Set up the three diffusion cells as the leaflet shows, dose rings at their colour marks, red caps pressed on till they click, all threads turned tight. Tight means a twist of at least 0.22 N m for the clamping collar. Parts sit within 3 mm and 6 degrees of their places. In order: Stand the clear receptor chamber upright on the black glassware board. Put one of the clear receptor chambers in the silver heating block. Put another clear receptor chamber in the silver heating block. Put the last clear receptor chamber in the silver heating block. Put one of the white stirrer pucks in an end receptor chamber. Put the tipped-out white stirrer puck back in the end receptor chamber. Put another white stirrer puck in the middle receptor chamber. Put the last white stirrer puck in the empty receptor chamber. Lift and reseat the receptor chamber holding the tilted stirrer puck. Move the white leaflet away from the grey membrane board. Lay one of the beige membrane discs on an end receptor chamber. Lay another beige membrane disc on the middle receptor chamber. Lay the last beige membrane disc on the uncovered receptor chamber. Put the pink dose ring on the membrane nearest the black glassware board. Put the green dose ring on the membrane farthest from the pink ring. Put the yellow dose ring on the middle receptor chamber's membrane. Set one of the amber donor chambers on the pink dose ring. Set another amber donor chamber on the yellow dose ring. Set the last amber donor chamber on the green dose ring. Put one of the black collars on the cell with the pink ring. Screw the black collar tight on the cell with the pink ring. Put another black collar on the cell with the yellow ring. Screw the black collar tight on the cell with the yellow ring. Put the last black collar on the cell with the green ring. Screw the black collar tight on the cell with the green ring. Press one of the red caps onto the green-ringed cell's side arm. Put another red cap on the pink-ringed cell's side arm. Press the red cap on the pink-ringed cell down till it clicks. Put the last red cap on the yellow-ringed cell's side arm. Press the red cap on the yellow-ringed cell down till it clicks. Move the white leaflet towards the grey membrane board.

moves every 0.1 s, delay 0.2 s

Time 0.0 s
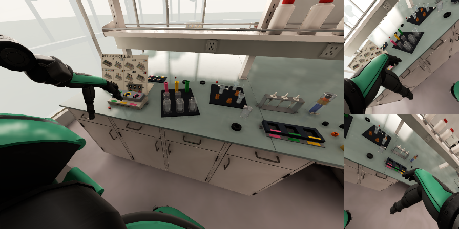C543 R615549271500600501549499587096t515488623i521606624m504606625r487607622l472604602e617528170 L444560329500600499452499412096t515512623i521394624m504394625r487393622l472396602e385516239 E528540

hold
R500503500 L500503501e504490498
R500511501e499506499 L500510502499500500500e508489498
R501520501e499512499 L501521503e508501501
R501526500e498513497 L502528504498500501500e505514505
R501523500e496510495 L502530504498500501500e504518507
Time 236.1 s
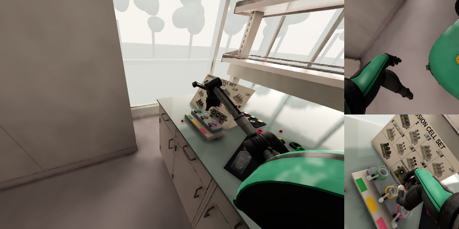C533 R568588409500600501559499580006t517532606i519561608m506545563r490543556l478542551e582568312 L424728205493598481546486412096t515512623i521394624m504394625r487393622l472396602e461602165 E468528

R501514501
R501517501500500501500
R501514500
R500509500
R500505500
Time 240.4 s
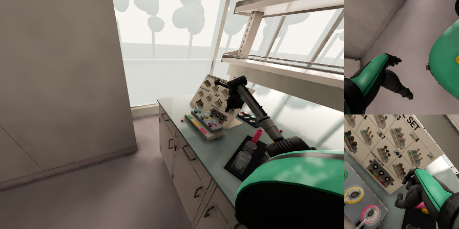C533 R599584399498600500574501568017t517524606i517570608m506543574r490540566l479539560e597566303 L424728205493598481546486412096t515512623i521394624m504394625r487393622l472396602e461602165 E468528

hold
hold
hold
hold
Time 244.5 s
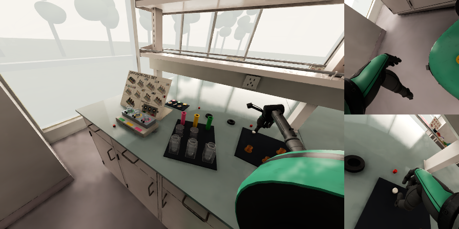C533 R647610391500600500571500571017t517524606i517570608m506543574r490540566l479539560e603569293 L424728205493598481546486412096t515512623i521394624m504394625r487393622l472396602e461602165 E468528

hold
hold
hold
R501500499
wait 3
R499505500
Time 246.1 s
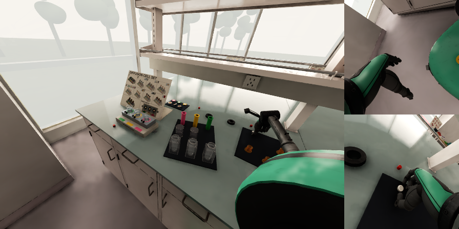C533 R647619391500600500571500571017t517524606i517570608m506543574r490540566l479539560e601572293 L424728205493598481546486412096t515512623i521394624m504394625r487393622l472396602e461602165 E468528

hold
Rt500503500i500497500
Rt501505500i501495500
hold
Ri500495500
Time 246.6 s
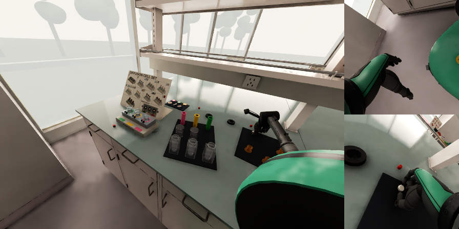C533 R647620391500600500571500571014t517527606i517567608m506543574r490540566l479539560e601572293 L424728205493598481546486412096t515512623i521394624m504394625r487393622l472396602e461602165 E468528

Ri500495500
Rt500501500i501495500
Rt500502500i501495500
Rt500504500i500500501
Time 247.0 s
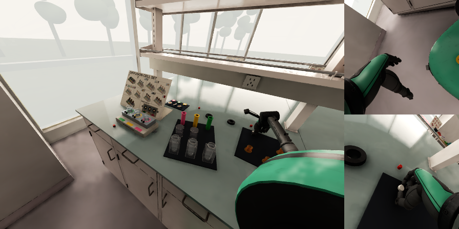C533 R647620391500600500571500571008t518530606i518562608m507543574r490540566l479539560e601572293 L424728205493598481546486412096t515512623i521394624m504394625r487393622l472396602e461602165 E468528

Rt500501499i500499499
Rt500503498i500497498m500500497r500500498l500500498
R500499500t500504498i501495497r500500497l501500497
R500495500i501495498m500500497r500500497
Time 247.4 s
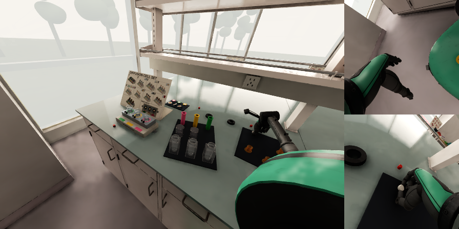C533 R646620391500600500571500571007t518530606i518561608m507543574r490540566l479539560e601572293 L424728205493598481546486412096t515512623i521394624m504394625r487393622l472396602e461602165 E468528

R499490500t500504499i501494498m500500497r500500497l501500497
R492483500m500500497r500500497
R482477500m500500497r500500497l500500498
R468471499500501500500m500500497r500500497l500500498e504502493
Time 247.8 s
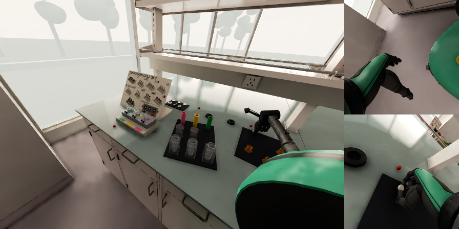C533 R645616391500600500571500571005t518532606i518560608m507543569r490540562l479539555e602572292 L424728205493598481546486412096t515512623i521394624m504394625r487393622l472396602e461602165 E468528

R458469499
R452469499499501500500t501504498m500500497r500501497l500501498
R450470499
R449471499
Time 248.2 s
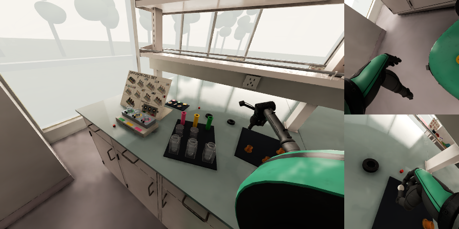C533 R630604391501600500572499570005t518532606i518560608m507543566r490540558l479539553e603573290 L424728205493598481546486412096t515512623i521394624m504394625r487393622l472396602e461602165 E468528

R449472500500501501500t500504498m500501498r499501499l500501499
R449473501
R450474501499501500500e495490515
R459478501499502500500m500501500r500502499l500501499e496489515
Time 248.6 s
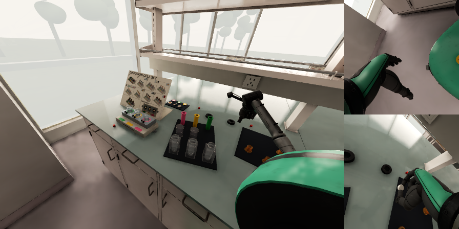C533 R612594391500600501573499569005t518532606i518560608m507544563r490541557l478541552e601573292 L424728205493598481546486412096t515512623i521394624m504394625r487393622l472396602e461602165 E468528

R471483501e496491513
R485491501500501501500
hold
hold
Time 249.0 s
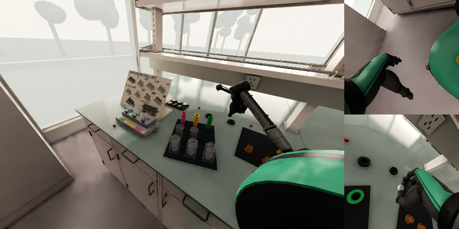C533 R597586391501600500574499567006t518532606i518560608m507545563r490543556l478542551e600570297 L424728205493598481546486412096t515512623i521394624m504394625r487393622l472396602e461602165 E468528

R500500500
hold
B502502510
B505506527
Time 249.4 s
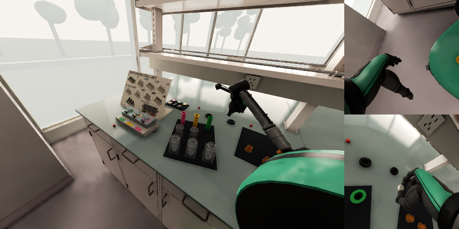C533 R596585391500600500574500567006t518532606i518560608m507545563r490543556l478542551e599569298 L424728205493598481546486412096t515512623i521394624m504394625r487393622l472396602e461602165 E468528

B508509545
B511511556
B511512560
B510512555
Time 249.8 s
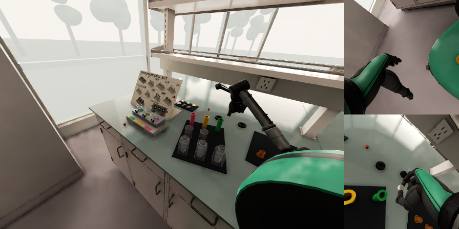C533 R596586391500600500574500567006t518532606i518560608m507545563r490543556l478542551e601569296 L424728205493598481546486412096t515512623i521394624m504394625r487393622l472396602e461602166 E468528

B508509543
B505505525
B503503515
B506504522
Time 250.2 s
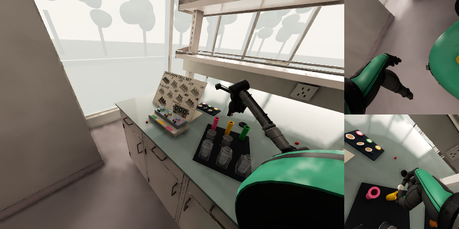C533 R596585391501600500574499567006t518532606i518560608m507545563r490543556l478542551e601569297 L425728205493598481546486412096t515512623i521394624m504394625r487393622l472396602e462602165 E468528

B512507539
B516510550
B516511551
B513509543
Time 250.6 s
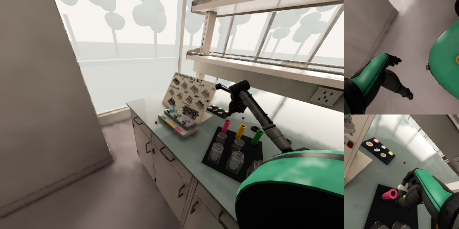C533 R596586391500600501574500567006t518532606i518560608m507545563r490543556l478542551e600569296 L423728205492598481546486412096t515512623i521394624m504394625r487393622l472396602e460602166 E468528

B508505526
B506503515
B510504521
B518507536
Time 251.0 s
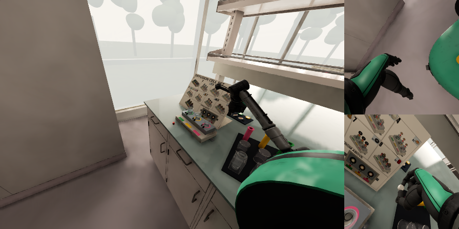C533 R596585391501600500574499567006t518532606i518560608m507545563r490543556l478542551e599569298 L424728205493598481546486412096t515512623i521394624m504394625r487393622l472396602e461602165 E468528

B522509542
B518508535
B510504519
B509502511
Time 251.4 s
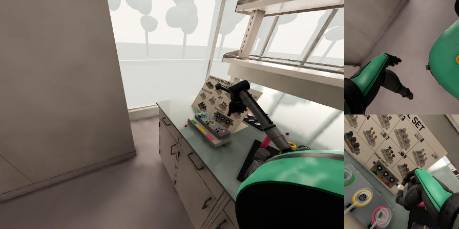C533 R596586391501600500574500567006t518532606i518560608m507545563r490543556l478542551e601569296 L425728203493598480546485412096t515512623i521394624m504394625r487393622l472396602e463601163 E468528

B515504513
B522506520
B523506520
B516503513
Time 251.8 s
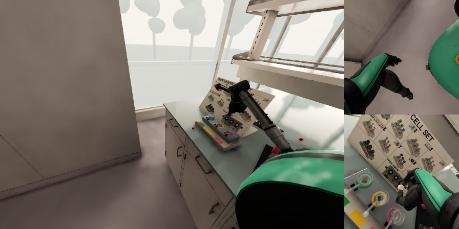C533 R596586392500600501574500567006t518532606i518560608m507545563r490543556l478542551e597570299 L423728205492598481546487412096t515512623i521394624m504394625r487393622l472396602e460602166 E468528

B509502504
B512502500
B520503499
B524504499
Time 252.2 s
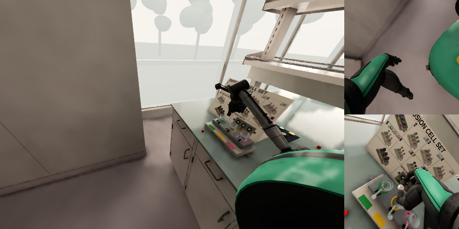C533 R596586391501600500574500567006t518532606i518560608m507545563r490543556l478542551e599569297 L424728204493598481546486412096t515512623i521394624m504394625r487393622l472396602e462602164 E468528

B519504499
hold
hold
hold
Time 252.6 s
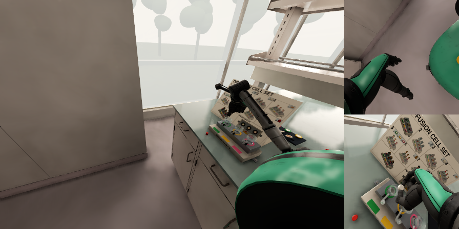C533 R597586391501600499574500567006t518532606i518560608m507545563r490543556l478542551e601569295 L425728203493598480546485412096t515512623i521394624m504394625r487393622l472396602e463601162 E468528

hold
hold
hold
hold
